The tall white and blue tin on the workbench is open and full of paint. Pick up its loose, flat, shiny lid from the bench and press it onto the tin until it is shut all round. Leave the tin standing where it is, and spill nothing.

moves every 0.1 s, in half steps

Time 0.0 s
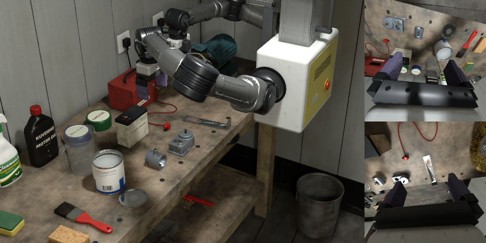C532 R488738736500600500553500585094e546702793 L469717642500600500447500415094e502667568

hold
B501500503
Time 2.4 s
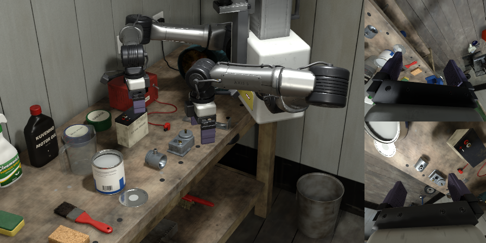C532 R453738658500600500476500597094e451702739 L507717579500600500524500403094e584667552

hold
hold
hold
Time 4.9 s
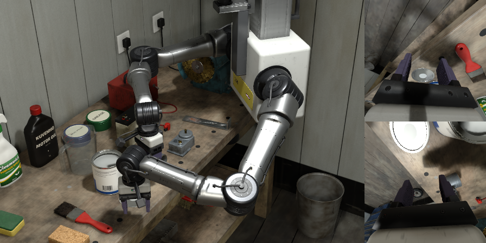C532 R464773626500600500439500579058e458723707 L455784577501600500400501492058e530753555

R501578476500486500500 L443534563500556502500
R499570478498490500500 L466534550500540502500
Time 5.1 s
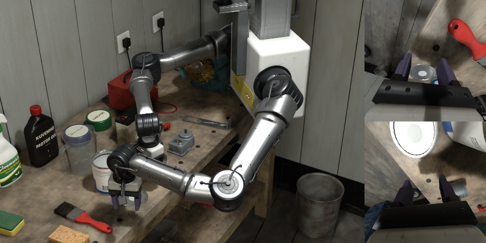C532 R464784623500600501433500575058e460728704 L446788586500600500402500521058e523754560

R496558484 L488532536500520500500
R497544490 L499526524
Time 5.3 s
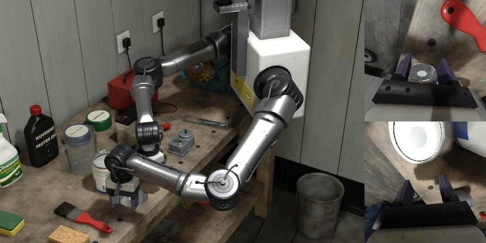C532 R464789621501600500432500573058e461731702 L444791589500600500404500529058e520755562

R495524495 L503516510
hold
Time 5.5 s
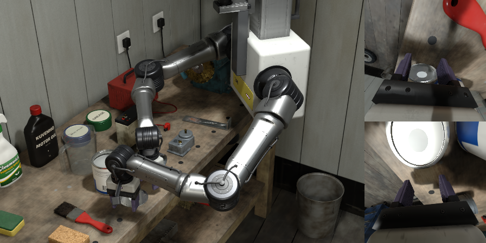C532 R463793621500600500432500573058e462733701 L445793591500600499404501529058e521756563

hold
hold
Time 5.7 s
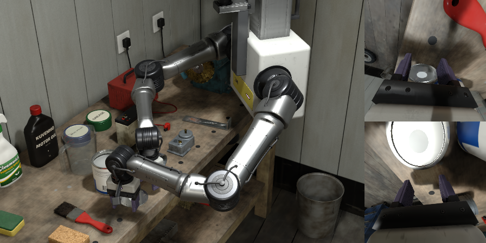C532 R463794620500600500432500573058e462733701 L445794591500600500404500529058e521756563

R496516498 L498518504
R491532495 L499534506
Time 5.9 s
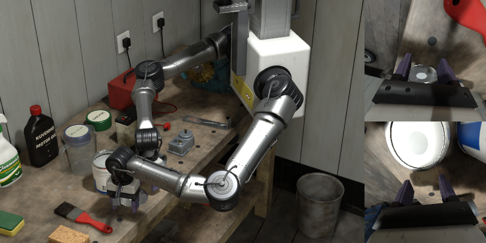C532 R462796620500600500432500573058e462734701 L444796592500600500404500529058e521757563

R493532495 L501534506
R498522496 L500520504
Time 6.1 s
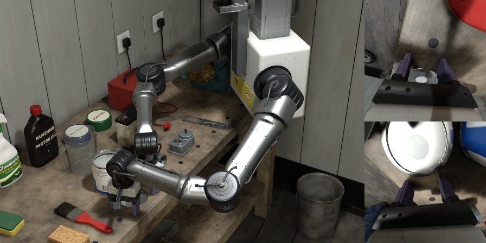C532 R462799620500600500432500573058e463736700 L445799592500600500404501529058e521759564

R493510495 L501508508
R491504493 L503504512
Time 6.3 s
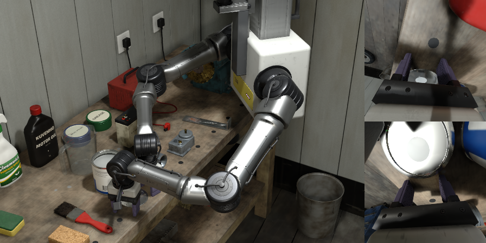C532 R461799619500600500432500574058e463736699 L445799593500600500404500529058e521759564

R489504489 L506504515
R491504491 L508504513
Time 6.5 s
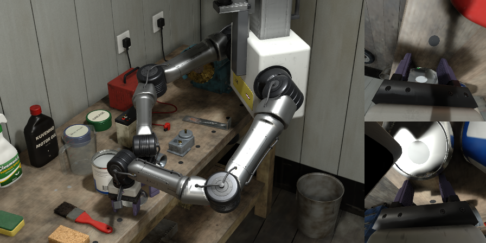C532 R461799618500600500432500574058e464736698 L445799593500600499404500529058e521759564

L507504511502502500500
hold
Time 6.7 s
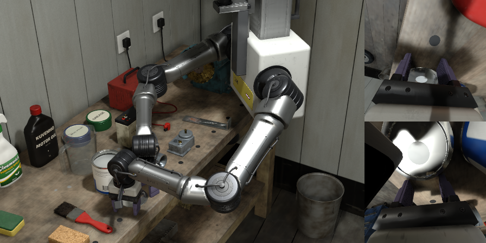C532 R461799618501600501433500574058e464736698 L445799593499600499404500528058e521759564

hold
R499492490 L509494509
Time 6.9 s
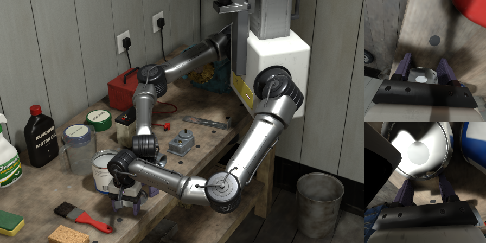C532 R461799618501600501433500574059e464736698 L445799593499600499404500528058e521759564

R505478487 L515480504
R512454480 L520456498
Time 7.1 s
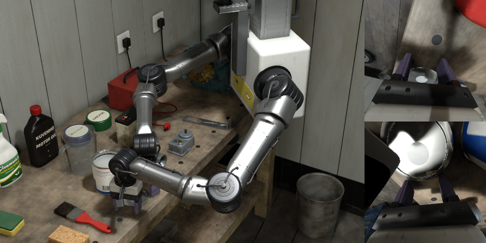C532 R462797618501600501433500574059e464735697 L447797593499600499404500527058e522759563

R511434477 L522436495
R511412477498494502500 L520416496502504498500
